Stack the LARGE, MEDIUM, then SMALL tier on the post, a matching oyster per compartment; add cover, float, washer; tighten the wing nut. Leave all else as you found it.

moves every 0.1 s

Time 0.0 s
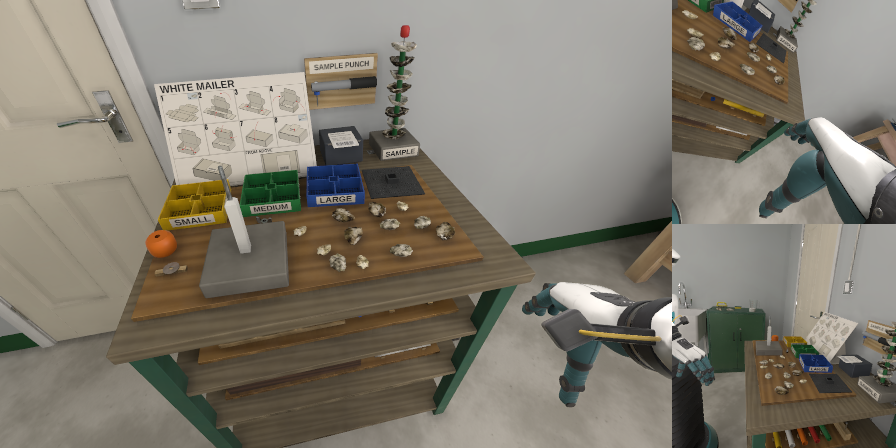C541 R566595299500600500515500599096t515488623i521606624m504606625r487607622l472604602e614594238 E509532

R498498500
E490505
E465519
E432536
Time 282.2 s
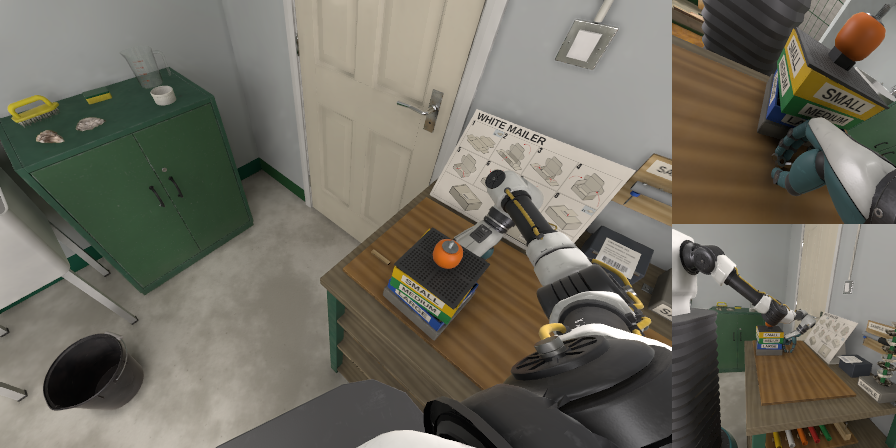C549 R583667354503599488409497458016t515531624i523561625m506562625r490540566l478539560e588600298 E476549

Rt500504500i500496500m500495500
Rt500504500i500496500m500495500
Rt500499500i500496500m500500499
Rt500499500i500495500m500501500
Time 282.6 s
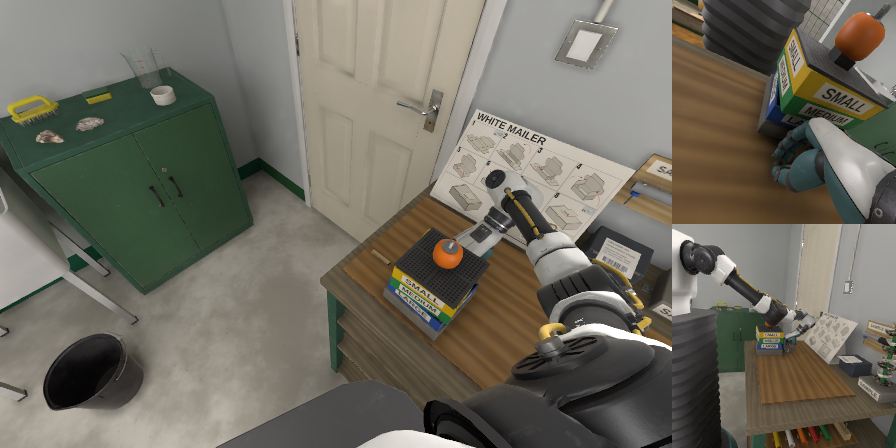C549 R583667354503599488409497458011t515532625i523557625m506558626r490540566l478539560e588600298 E476549

Rt500505499i500499500m500497499
Rt501513497i499498499m500494499r500500498l501500498
Rt501513496m500494498r500500497
Rt501513496i499496498m500494497l501500497
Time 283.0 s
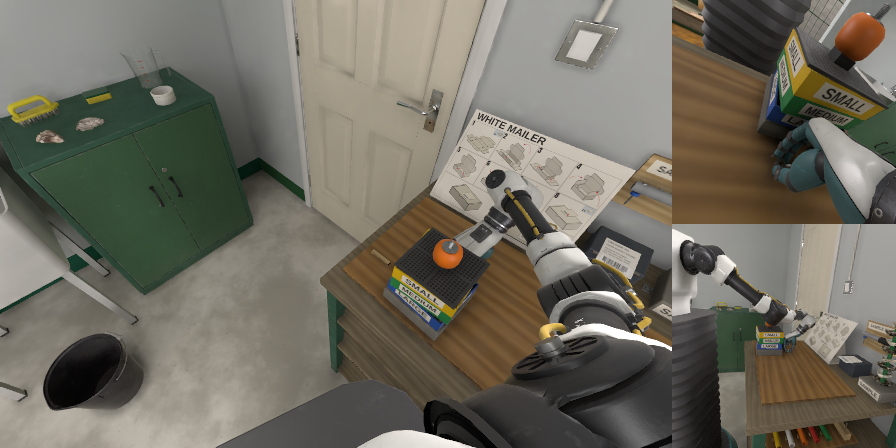C549 R583667354503599488409497458008t516534624i523557625m506558626r490540564l479539558e588600298 E476549

Ri499495498m499493497r500500497
Rr500500497l501500497
Rm499492497
Rr500500497l500500498
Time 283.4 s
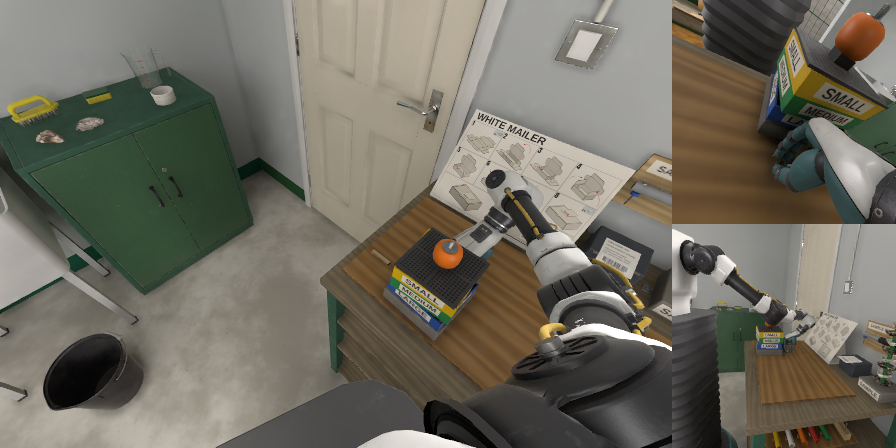C549 R583667354503599488409497458008t516535624i523556625m506558626r490540561l479539556e588600298 E476549

Rl500500498
R499496499
R499486500500501500500t500511497r500501497l500501498
R498473503500502500500
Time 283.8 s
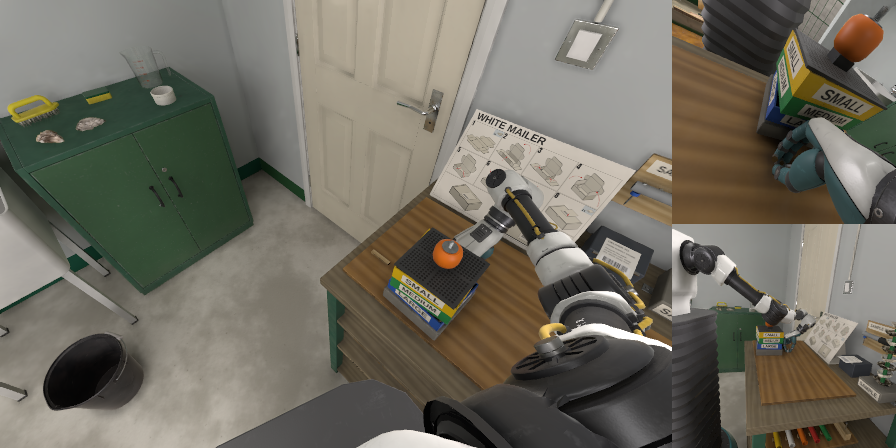C549 R583666354503599488409497458008t516534624i523556625m506558626r490540559l479539553e589600298 E476549

R497459511501505499500
R494450519501509498500
R491446526501513498500t499511496r500501499l500501499
R488446530501515498500
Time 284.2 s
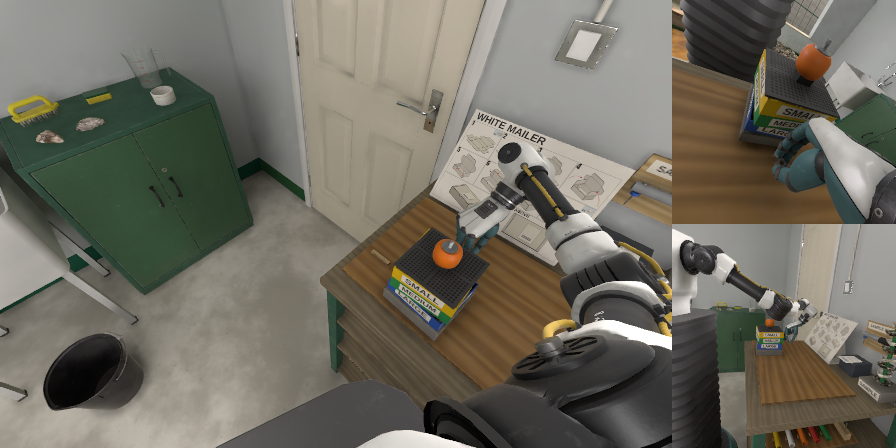C549 R581649361503599488405499468008t516534624i523556625m506558626r490541557l478541552e594592300 E476549

R484448530501517498500
R478450529500518499500i500497499m500492496r499502499
R471452528500519500500
R465454526500518502500
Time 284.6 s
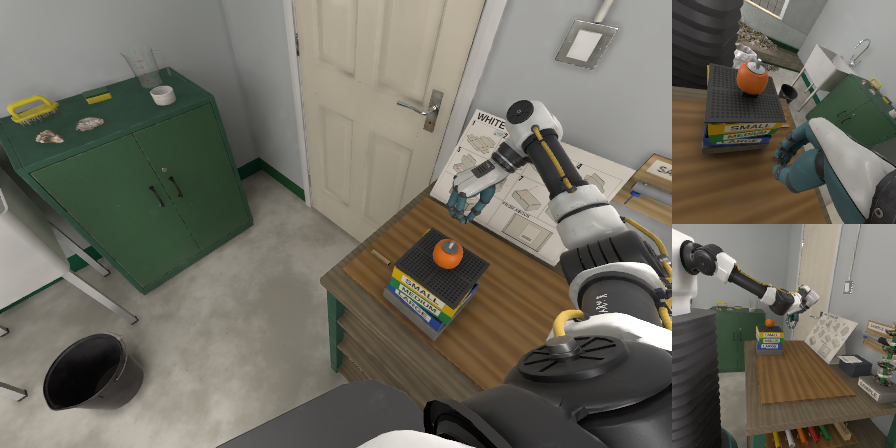C549 R574630372502599488400501490008t515534624i524556625m506558626r490543556l478541551e592588305 E476549

R459457524500517502500
R457461521500515503500
R460469516501511502500
R469477511501507501500
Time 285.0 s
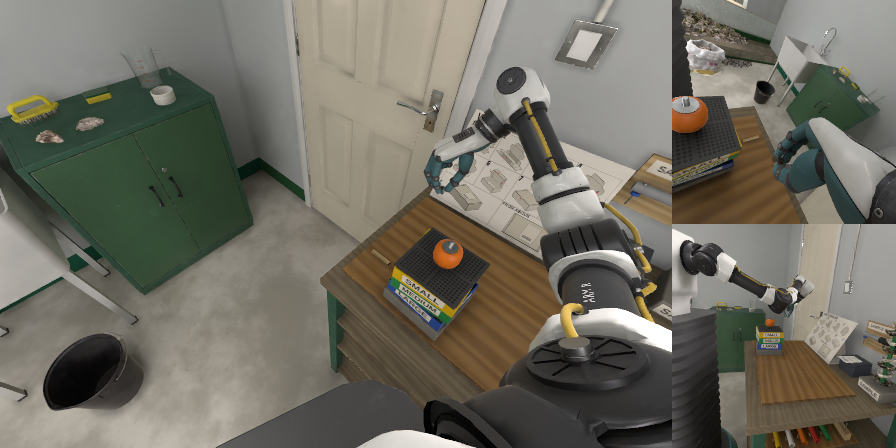C549 R559615381497599488401498510008t515534624i524556625m506558626r490543556l478541551e586588311 E476549

R482487505
R492493502
hold
hold
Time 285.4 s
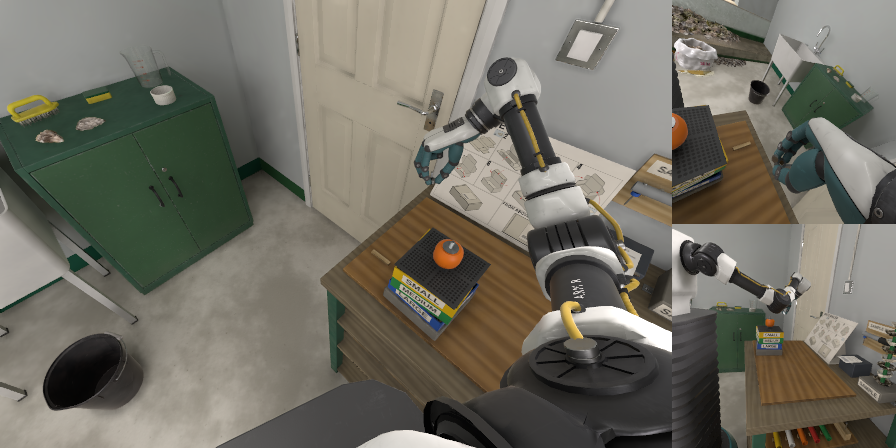C549 R554612383496599489401498513008t515534624i524556625m506558626r490543556l478541551e583588313 E476549

hold
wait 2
R499498497
hold
hold
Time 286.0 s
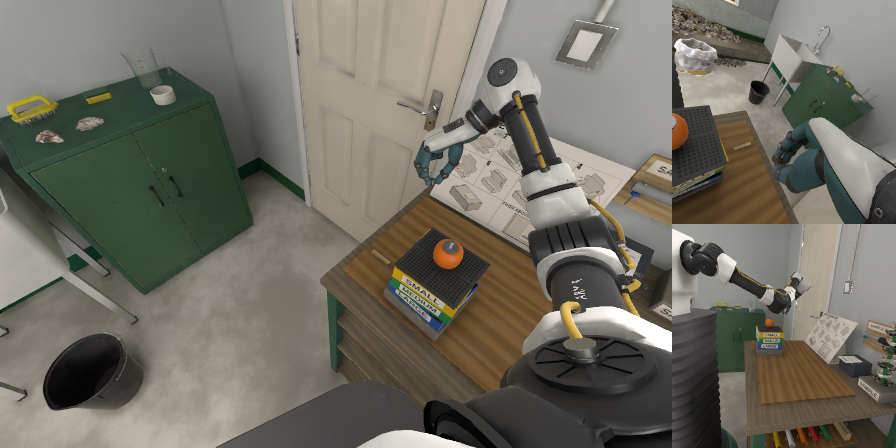C549 R554612383496599489401498513008t515534624i524556625m506558626r490543556l478541551e584588312 E476549

hold
hold
B493500496
B481501490
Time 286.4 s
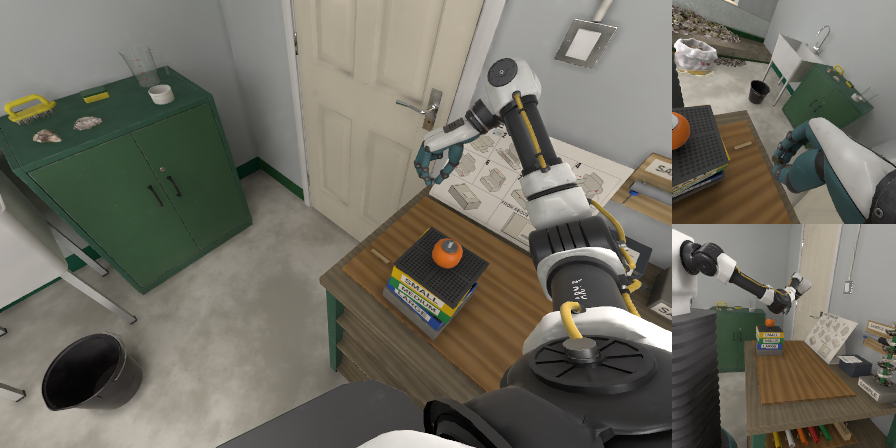C550 R554613382496599488401498513008t515534624i524556625m506558626r490543556l478541551e584588312 E476549

B467502483
B455503477
B445504472
B439504469
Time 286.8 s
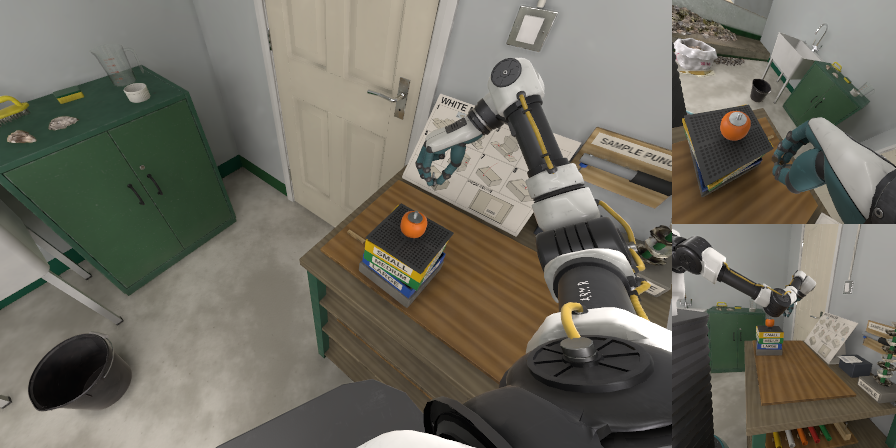C549 R555612381496599489401498513008t515534624i524556625m506558626r490543556l478541551e584588314 E476549

B436504467
B436505466
B441505468
B447504472
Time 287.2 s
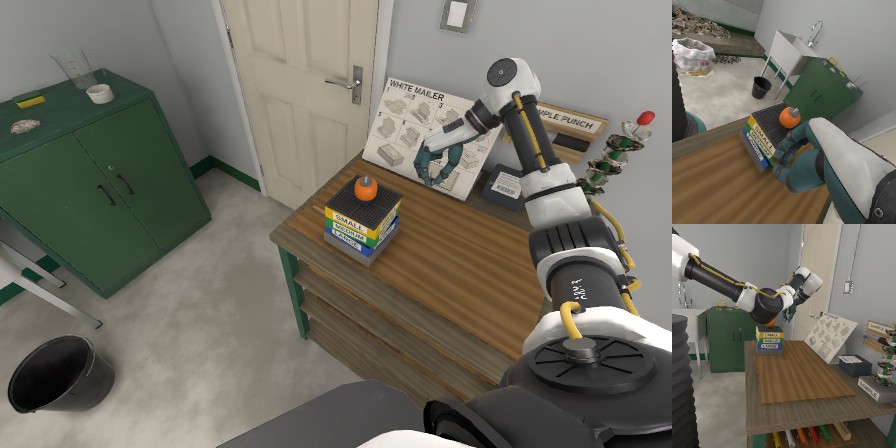C549 R554612383496599489401498513008t515534624i524556625m506558626r490543556l478541551e581588317 E476549

R498499501t500511497m500491495l500501500 B457503477
B469502484
R498501504499500500500 B482501490
hold
